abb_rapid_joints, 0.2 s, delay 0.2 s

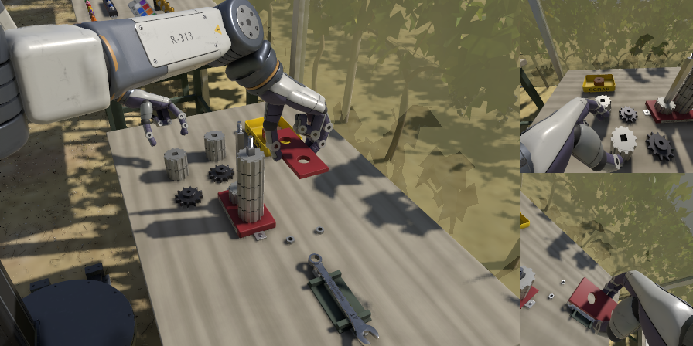R joints 115 73 -121 111 63 -57 44, 550 -391 303, 0 -14 -99, 100 0 0, 45, tips 15 16 124, 23 76 126, 7 76 125, -10 43 56, -22 41 51. L joints 4 33 -47 124 -3 -59 87, 425 45 104, 15 -56 -82, -97 -24 -1, 72, tips 15 -3 125, 24 -90 126, 6 -90 125, -10 -40 66, -21 -39 60. Torso joints 764. Base. Camera 274 -877 677, 32 73 -61, 92 -40 1
T_ROB_R: MoveAbsJ [115.2,73.5,-120.7,110.7,63.3,-57.3,43.6], vmax, fine, tool0;
T_ROB_R: g_MoveTo 44.6;
T_ROB_R: Set_thumb [14.8,16.1,124.5];
T_ROB_R: Set_index [23.4,75.6,125.6];
T_ROB_R: Set_middle [6.7,75.8,125.1];
T_ROB_R: Set_ring [-10.3,43.1,56.1];
T_ROB_R: Set_little [-21.7,41.5,51.2];
T_ROB_L: MoveAbsJ [4.1,32.8,-46.5,123.8,-2.6,-59.0,86.9], vmax, fine, tool0;
T_ROB_L: g_MoveTo 72.0;
T_ROB_L: Set_thumb [14.8,-3.0,124.7];
T_ROB_L: Set_index [24.1,-89.6,125.7];
T_ROB_L: Set_middle [6.2,-90.3,125.4];
T_ROB_L: Set_ring [-9.7,-40.4,66.2];
T_ROB_L: Set_little [-21.1,-38.8,59.7];
Set_torso [764.1];
Set_base [0.0,0.0,0.0];

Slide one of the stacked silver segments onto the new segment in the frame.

T_ROB_R: MoveAbsJ [115.3,73.5,-120.6,110.9,63.2,-57.5,43.7], vmax, fine, tool0;
T_ROB_R: g_MoveTo 29.7;
T_ROB_R: Set_thumb [16.8,37.1,120.5];
T_ROB_R: Set_index [23.4,64.6,123.6];
T_ROB_R: Set_middle [6.4,65.8,122.2];
T_ROB_R: Set_ring [-10.6,42.7,55.6];
T_ROB_R: Set_little [-21.1,40.9,51.5];
T_ROB_L: MoveAbsJ [2.8,32.0,-46.6,123.1,-4.5,-58.7,87.8], vmax, fine, tool0;
T_ROB_L: g_MoveTo 71.8;
T_ROB_L: Set_thumb [14.9,-2.8,124.7];
T_ROB_L: Set_index [24.1,-89.6,125.5];
T_ROB_L: Set_middle [6.1,-90.5,125.5];
T_ROB_L: Set_ring [-9.7,-40.4,66.3];
T_ROB_L: Set_little [-20.9,-38.8,59.7];
Set_base [-0.1,0.1,0.0];
